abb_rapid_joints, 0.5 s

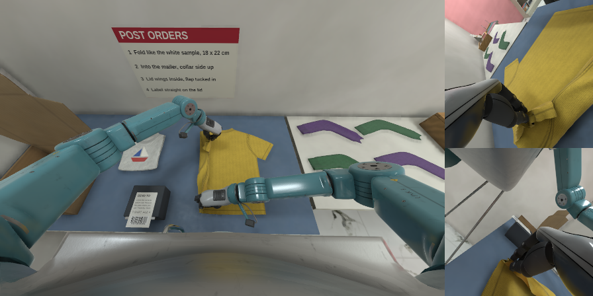R joints 52 29 -104 107 35 -11 7, 248 73 39, 0 41 -91, 0 91 41, 0, tips 14 38 125, 21 51 126, 3 52 126. L joints 62 19 -71 67 74 -56 -54, 541 58 73, 21 14 -97, -2 99 13, 0, tips 16 -38 125, 21 -51 126, 5 -47 125. Torso joints 375. Base. Camera 117 1 619, 56 1 -83, 1 -100 0
T_ROB_R: MoveAbsJ [51.7,28.6,-104.4,106.5,34.7,-11.2,7.3], vmax, fine, tool0;
T_ROB_R: g_MoveTo 0.0;
T_ROB_R: Set_thumb [14.2,37.9,124.8];
T_ROB_R: Set_index [21.1,51.3,125.7];
T_ROB_R: Set_middle [3.3,52.4,125.5];
T_ROB_L: MoveAbsJ [61.7,18.6,-71.4,66.9,74.4,-56.0,-54.3], vmax, fine, tool0;
T_ROB_L: g_MoveTo 0.0;
T_ROB_L: Set_thumb [15.5,-37.8,125.5];
T_ROB_L: Set_index [21.2,-51.0,125.9];
T_ROB_L: Set_middle [4.5,-47.4,125.4];
Set_torso [375.0];
Set_base [0.0,0.0,0.0];

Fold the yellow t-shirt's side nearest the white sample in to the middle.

T_ROB_R: MoveAbsJ [51.6,31.9,-107.7,103.8,34.4,1.5,5.8], vmax, fine, tool0;
T_ROB_R: Set_thumb [19.6,75.5,105.1];
T_ROB_R: Set_index [18.8,26.7,112.7];
T_ROB_R: Set_middle [4.9,39.3,117.9];
T_ROB_L: MoveAbsJ [61.7,10.9,-74.7,62.3,65.7,-53.1,-47.8], vmax, fine, tool0;
T_ROB_L: Set_thumb [20.1,-78.0,104.5];
T_ROB_L: Set_index [18.4,-25.2,112.9];
T_ROB_L: Set_middle [5.0,-36.2,117.9];
